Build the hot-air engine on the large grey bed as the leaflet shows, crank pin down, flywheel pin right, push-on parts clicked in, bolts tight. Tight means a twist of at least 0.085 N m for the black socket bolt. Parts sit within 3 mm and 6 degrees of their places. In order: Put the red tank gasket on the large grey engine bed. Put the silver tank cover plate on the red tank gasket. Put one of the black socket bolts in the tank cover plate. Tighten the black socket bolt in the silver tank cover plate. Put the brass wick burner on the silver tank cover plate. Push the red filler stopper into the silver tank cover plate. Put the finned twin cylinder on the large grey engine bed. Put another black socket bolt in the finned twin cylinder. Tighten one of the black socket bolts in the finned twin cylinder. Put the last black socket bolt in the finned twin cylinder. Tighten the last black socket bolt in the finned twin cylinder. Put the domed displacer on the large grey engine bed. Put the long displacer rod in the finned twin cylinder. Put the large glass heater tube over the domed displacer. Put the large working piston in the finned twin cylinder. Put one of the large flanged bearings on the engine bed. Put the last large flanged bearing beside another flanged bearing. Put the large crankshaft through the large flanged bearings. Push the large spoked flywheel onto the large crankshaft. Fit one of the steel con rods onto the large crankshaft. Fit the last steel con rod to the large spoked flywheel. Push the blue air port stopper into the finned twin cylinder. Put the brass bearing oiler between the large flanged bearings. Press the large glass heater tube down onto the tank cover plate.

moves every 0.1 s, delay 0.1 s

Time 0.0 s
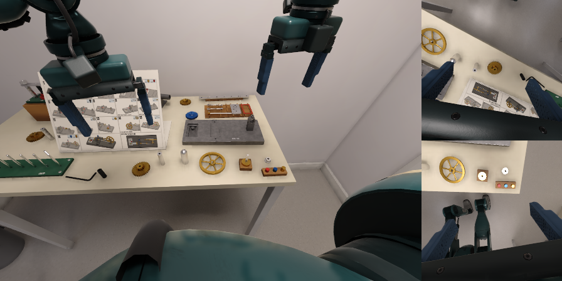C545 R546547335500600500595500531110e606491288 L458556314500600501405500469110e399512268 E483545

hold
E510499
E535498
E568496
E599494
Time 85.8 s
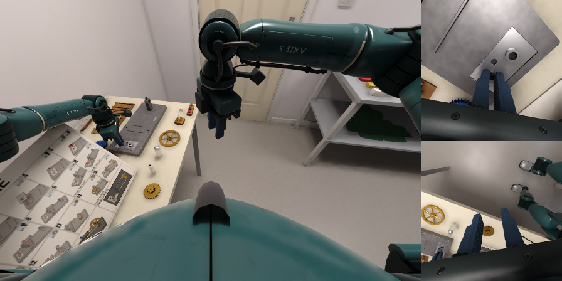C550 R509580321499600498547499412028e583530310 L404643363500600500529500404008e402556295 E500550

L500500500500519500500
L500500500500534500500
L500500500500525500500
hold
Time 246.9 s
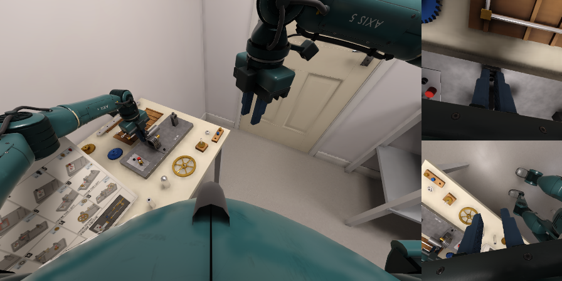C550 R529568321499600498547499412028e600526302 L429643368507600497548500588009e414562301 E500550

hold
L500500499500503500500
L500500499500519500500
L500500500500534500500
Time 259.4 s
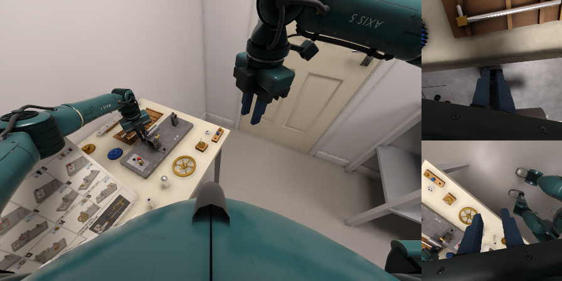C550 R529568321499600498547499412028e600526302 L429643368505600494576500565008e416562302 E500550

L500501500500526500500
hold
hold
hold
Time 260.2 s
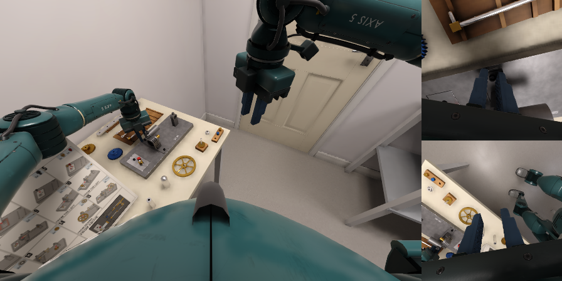C550 R529568321499600498547499412028e600526302 L429643368505600494580500561013e416562302 E500550

L500499500500455500500
L500500500500455500500
L500500499499455500500
L500500499499458500486
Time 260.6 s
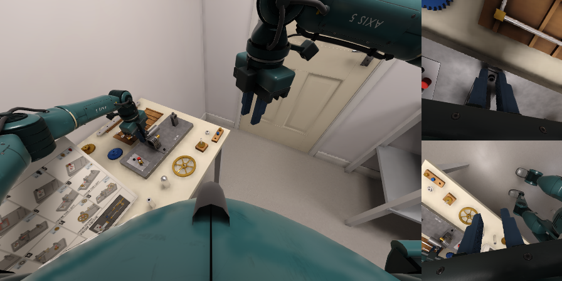C550 R529568321499600498547499412028e600526302 L429643368507600499522500598013e412562299 E500550

L500500499500474500500
hold
hold
L500500500500503500500
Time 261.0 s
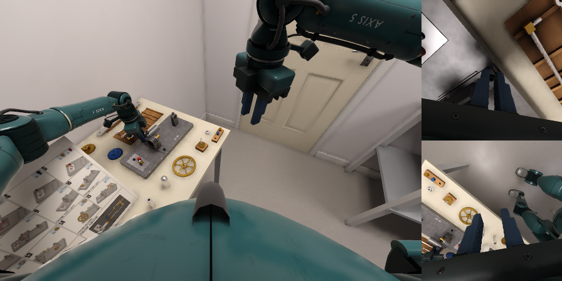C550 R529568321499600498547499412028e600526302 L429643368507600502481500598009e410561298 E500550

L500500500500519500500
L500500500500537500500
L501500500500544500500
L501501500500543500500
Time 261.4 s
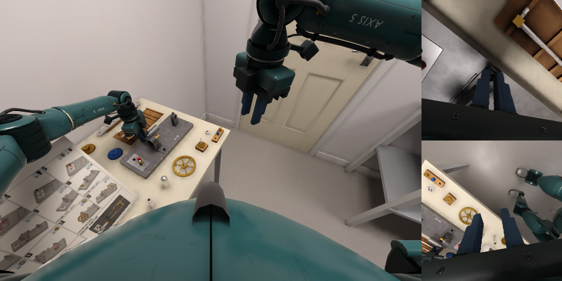C550 R529568321499600498547499412028e600526302 L428643368507600500510500600008e411562299 E500550

L500501500500527500500
hold
L500501499500502500500
hold
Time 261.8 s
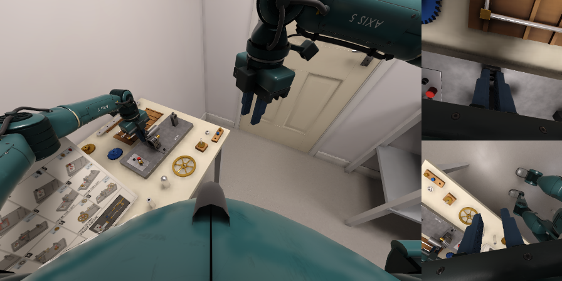C550 R529568321499600498547499412028e600526302 L429643368507600496548500587008e414562301 E500550

hold
L500501500500519500500
L500501500500535500500
L500501500500526500500
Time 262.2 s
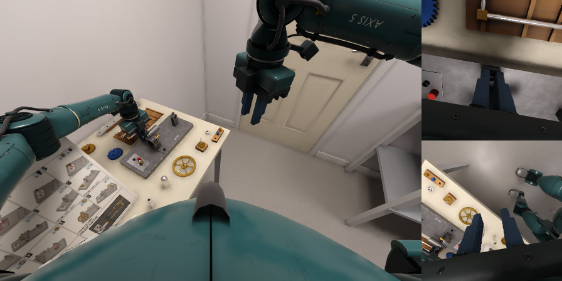C550 R529568321499600498547499412028e600526302 L429643368506600496559500581008e415562301 E500550

hold
L499501500500501500500
hold
hold
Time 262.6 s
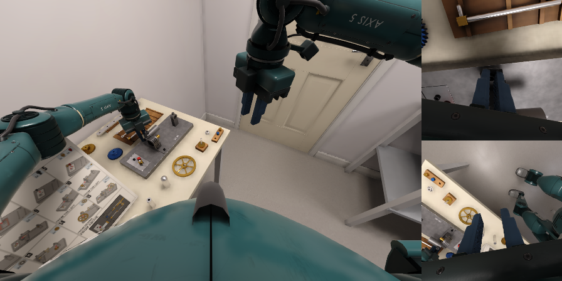C550 R529568321499600498547499412028e600526302 L429643368505600494576500565008e417562302 E500550

L499501500500519500500
L500501500501535500500
L500501500500525500500
L499501500500510500500
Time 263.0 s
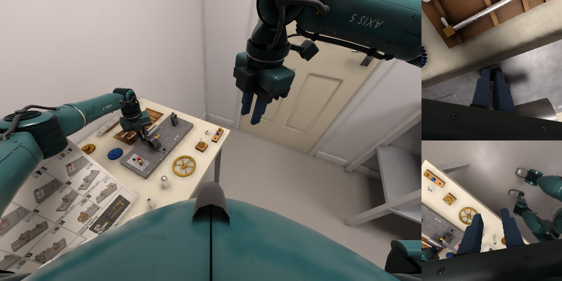C550 R529568321499600498547499412028e600526302 L429643369503600493592500539008e417562302 E500550

hold
hold
L499501500500501500510
L499501500500500500508
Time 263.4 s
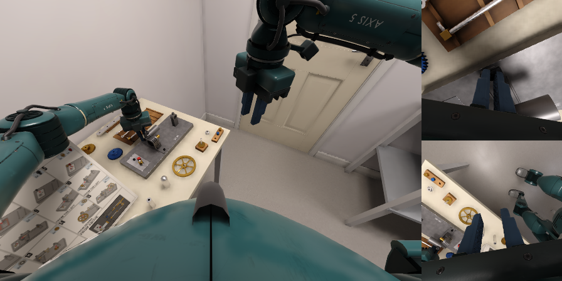C550 R529568321499600498547499412028e600526302 L429643369503600493593500536007e418562302 E500550

hold
hold
hold
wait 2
L500489500
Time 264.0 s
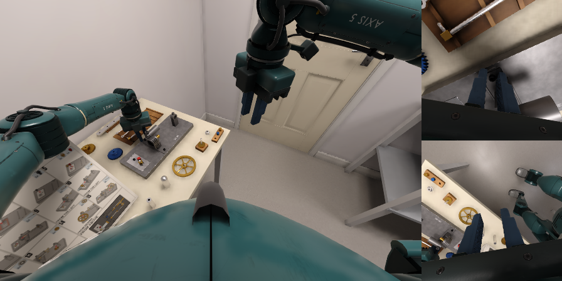C550 R529568321499600498547499412028e600526302 L429643368503600493593500536015e418562302 E500550

L500479500
L501473499
L503470498500499499500
L508462497500496498500e483478495
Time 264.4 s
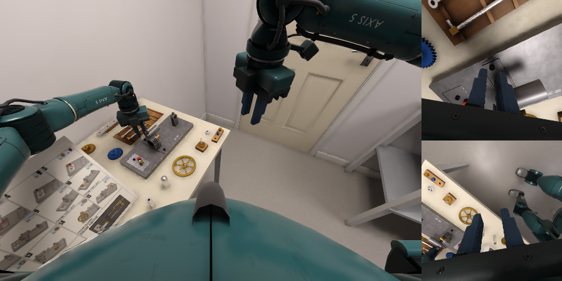C550 R529568321499600498547499412028e600526302 L429633368503600493593500536015e414558301 E500550

L514456494501493496528e481477495
L521454489501491494500e479479491
L528456485500490493500e482480491
L536461482500489493500e486486492
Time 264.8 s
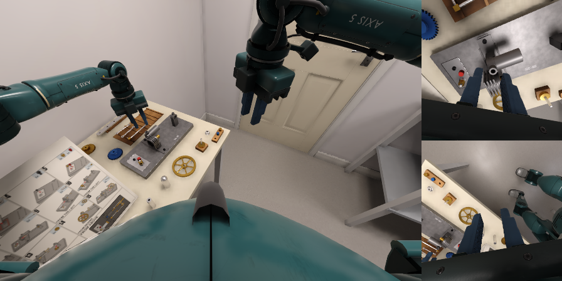C550 R529568321499600498547499412028e600526302 L437614365510599496588493546032e405549298 E500550

L541468480499489493500e490490493
L546476477499488492500
L549484475499488492500
L551493475499488491500
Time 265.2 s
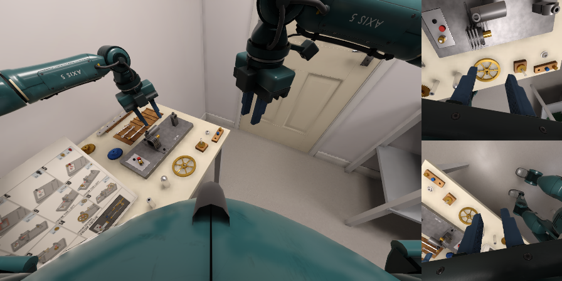C550 R529568321499600498547499412028e600526302 L456601355522598499577483561043e400544295 E500550

L550501476498487491500
L546508477497487490500
L540512480497487490500
L529513485498489492500
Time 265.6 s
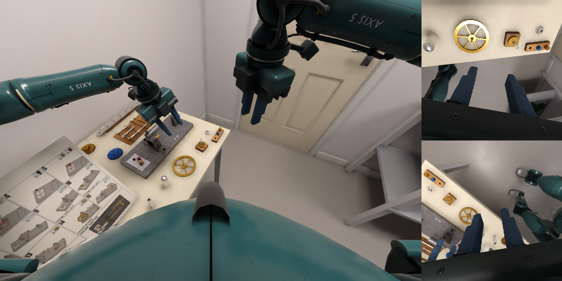C550 R529568321499600498547499412028e600526302 L477603345535594502561476575043e400546295 E500550

L519511491498492494500
L509507496499496496500
hold
L500500500
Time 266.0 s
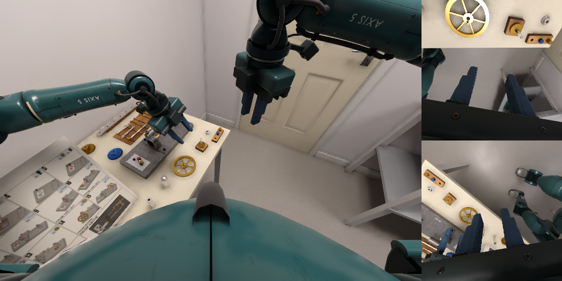C550 R529568321499600498547499412028e600526302 L484606342542591504551473581043e401550295 E500550

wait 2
B501498503
B502496507
B503493512
B504489516
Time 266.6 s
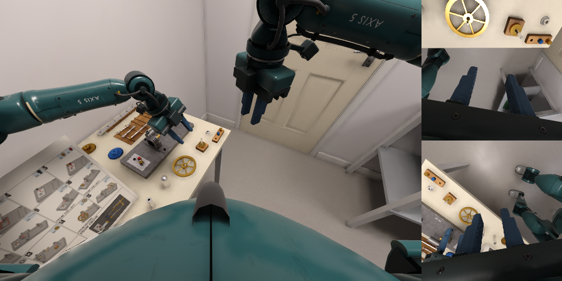C550 R529568321499600498547499412028e600526302 L484606342542591504551472581043e401550295 E500550

B505486520
B506483525
B507481530
B509478534
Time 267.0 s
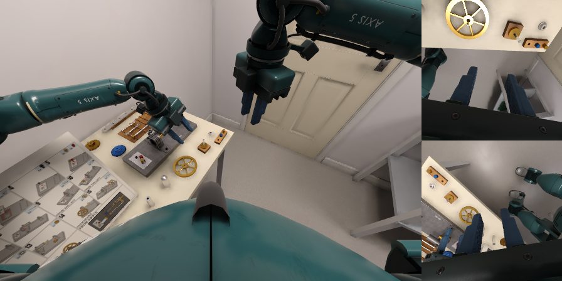C550 R529568321499600498547499412028e600526302 L484606342542591504551472581043e401550295 E500550

B510476537
B511474540
B511471544
B512469547
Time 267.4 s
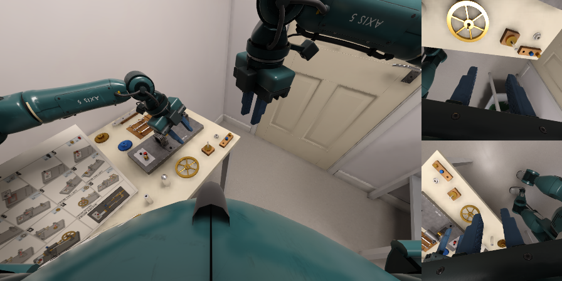C550 R529568321499600498547499412028e600526302 L484606342542591504551472581043e400550295 E500550

B513468550
B514467552
B515465553
B515464555
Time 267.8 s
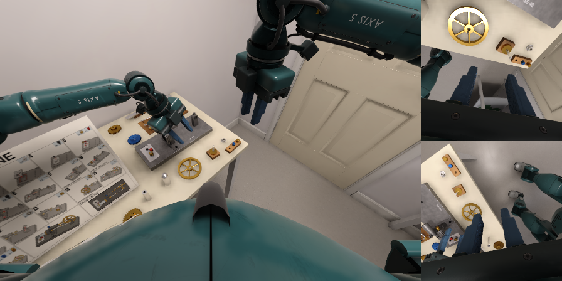C550 R529568321499600498547499412028e600526302 L484606342542591504551472581043e401550295 E500550

B516463557
B516463557
B516463558
B516463558
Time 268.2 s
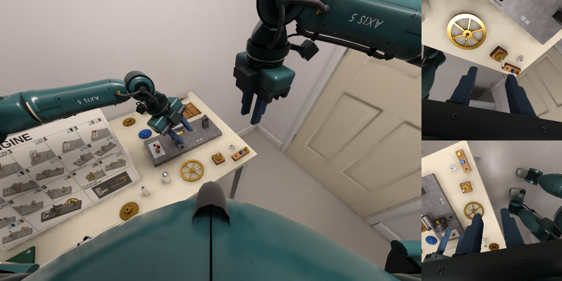C550 R529568321499600498547499412028e600526302 L484606342542591504551472581043e401550295 E500550

B516462558
B515463557
B515464556
B515465555
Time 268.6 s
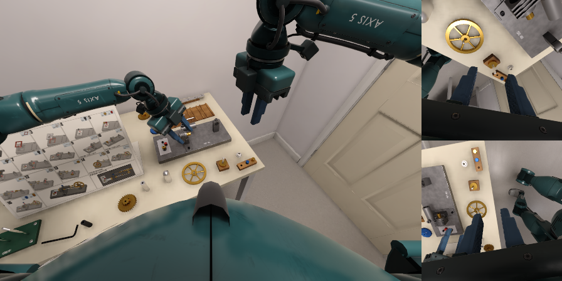C550 R529568321499600498547499412028e600526302 L484606342542591504551472581043e400550295 E500550

B514466553
B513468550
B513469547
B512471544
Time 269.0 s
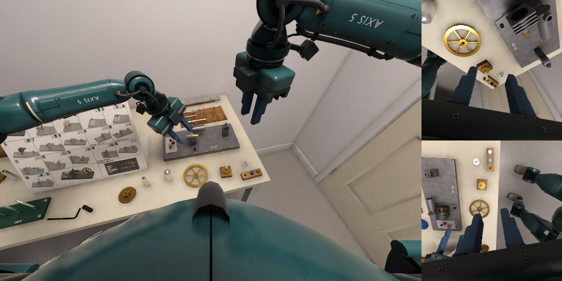C550 R529568321499600498547499412028e600526302 L484606342542591504551472581043e400550295 E500550

B511473541
B510475539
B509478535
B508480531
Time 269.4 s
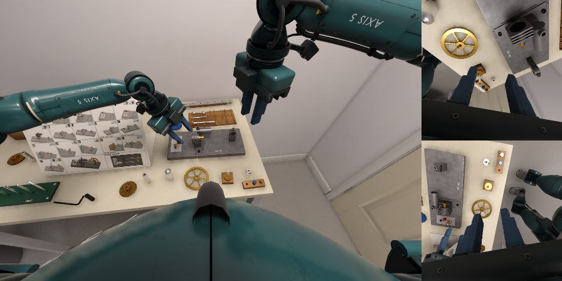C550 R529568321499600498547499412028e600526302 L484606342542591504551472581043e400550295 E500550

B506483526
B505486521
B504489517
B503492513
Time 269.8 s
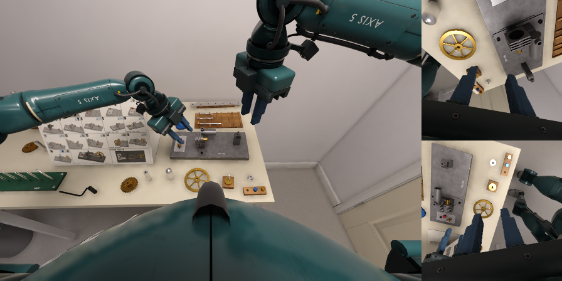C550 R529568321499600498547499412028e600526302 L484606342542591504551472581043e400550295 E500550

B502495508
hold
hold
hold
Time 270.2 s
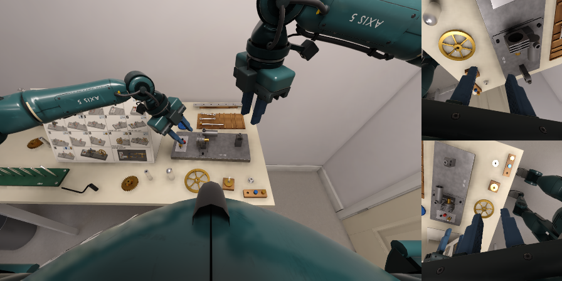C550 R529568321499600498547499412028e600526302 L484606342542591504551473581043e400550295 E500550

L500500504503505500500
L501500508508510501500
L501500512512516501500
L501499515515521501500
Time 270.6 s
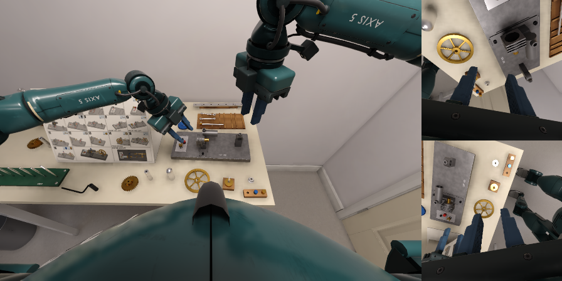C550 R529568321499600498547499412028e600526302 L484606343542591506558468575043e401550295 E500550

L500499517518526502500
L499499517521529503500
L498499515522529504500
L498498513522529505500
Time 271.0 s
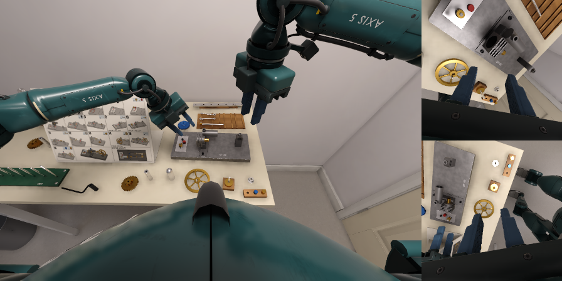C550 R529568321499600498547499412028e600526302 L484606350542589514581455537043e402551296 E500550

L497498511522529506500
L497499509522528506500
L496500507522528507500
L495499505522529508500e493496495
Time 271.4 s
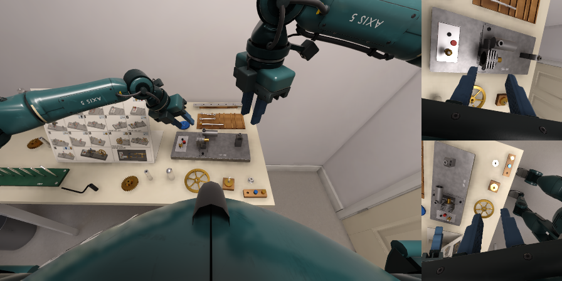C550 R529568321499600498547499412028e600526302 L483605355543587525590460483043e401551295 E500550

L494499503522528509500
L494499502522527510500
L494501500522527511500
L493501498522527511500
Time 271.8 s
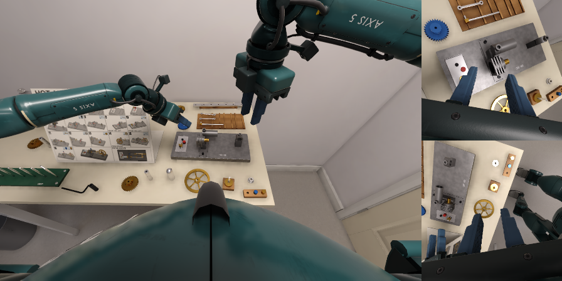C550 R529568321499600498547499412028e600526302 L480605357544583535576486437043e397550292 E500550

L493502496522527512500
L492503495522526513500
L492503493522525514500
L492503491522525515500e489496489
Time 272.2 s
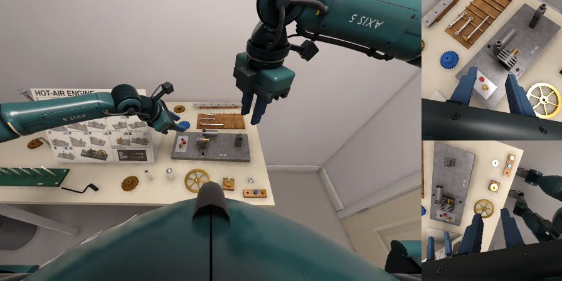C550 R529568321499600498547499412028e600526302 L477606356545578544543524413043e393550288 E500550

L491505490522525515500e488494488
L491506489523524516500
L491507487523523517500
L491508486522523517500
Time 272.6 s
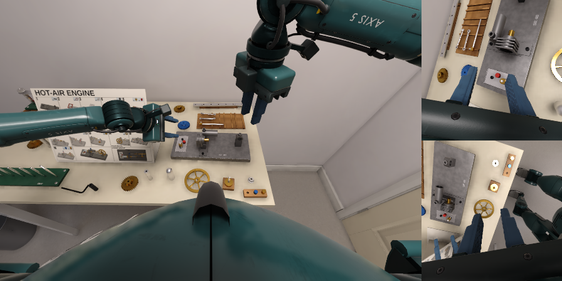C550 R529568321499600498547499412028e600526302 L473608351545572553499560420043e388549282 E500550

L491509485522523518500
L491510484521521518500
L492510486518517516500
L494508488515513513500
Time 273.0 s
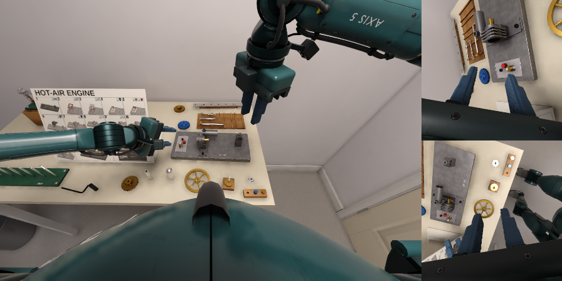C550 R529568321499600498547499412028e600526302 L469612344545565561456576451043e383550275 E500550

L496508488513512512500e494515484
L496508490512511511500e494526477
L496507491511509509500e496532473
L495506491510508509500e498533470
